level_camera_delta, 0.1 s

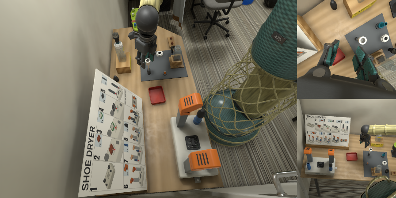R -53 554 551, -11 99 10, 67 0 74, 51. Base. Camera 754, -6 86 50, 100 7 0

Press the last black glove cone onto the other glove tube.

R449518509500517501500 B500500500
